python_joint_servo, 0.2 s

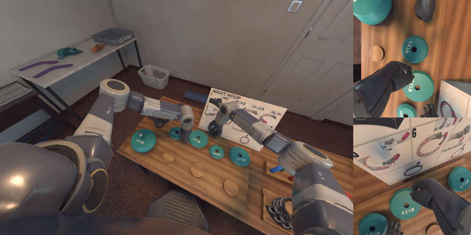R joints 21 64 -86 58 -107 75 -72, 546 -54 91, -21 68 -71, 26 -66 -71, 12, tips 23 78 101, 21 102 125, 4 106 125, -13 107 121, -28 104 102. L joints 18 80 -117 79 -100 54 8, 509 24 90, 39 -59 -71, 35 -62 71, 13, tips 23 -77 101, 21 -105 125, 4 -106 125, -13 -107 121, -28 -104 102. Torso joints 621. Base. Camera 107 20 736, 60 16 -78, 26 -97 0
right.servo_j([0.361, 1.110, -1.509, 1.012, -1.873, 1.303, -1.262])
right.gripper.move(0.012)
right.move_thumb(0.023, 0.078, 0.101)
right.move_index(0.021, 0.102, 0.125)
right.move_middle(0.004, 0.106, 0.125)
right.move_ring(-0.013, 0.107, 0.121)
right.move_little(-0.028, 0.104, 0.102)
left.servo_j([0.313, 1.389, -2.036, 1.375, -1.737, 0.947, 0.136])
left.gripper.move(0.013)
left.move_thumb(0.023, -0.077, 0.101)
left.move_index(0.021, -0.105, 0.125)
left.move_middle(0.004, -0.106, 0.125)
left.move_ring(-0.013, -0.107, 0.121)
left.move_little(-0.028, -0.104, 0.102)
torso.move(0.621)
base.move(0.000, 0.000, 0.000)

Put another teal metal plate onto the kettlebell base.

right.servo_j([0.350, 1.076, -1.510, 0.979, -1.889, 1.262, -1.280])
right.move_thumb(0.023, 0.077, 0.101)
right.move_index(0.021, 0.106, 0.124)
left.servo_j([0.293, 1.352, -2.056, 1.334, -1.764, 0.917, 0.140])
left.move_index(0.021, -0.105, 0.124)
left.move_middle(0.004, -0.107, 0.126)
